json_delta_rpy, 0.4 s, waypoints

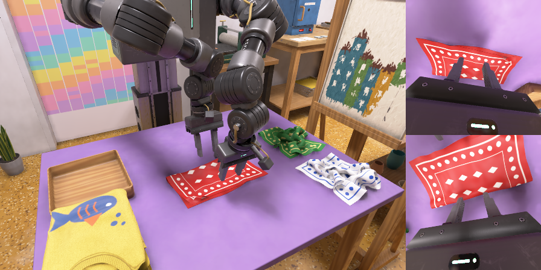R 405 0 864, 26 0 -97, 0 -100 0, 44. L 537 4 865, -26 0 -96, 0 -100 0, 44. Base. Camera 1003 -319 1335, -76 39 -52, 45 89 0

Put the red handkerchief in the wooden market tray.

{"right": {"position": {"x": 12.9, "y": -0.9, "z": -47.8}}, "left": {"position": {"x": -12.0, "y": 4.5, "z": -49.2}, "rotation": {"roll": 0.1, "pitch": -0.5, "yaw": 0.0}}}
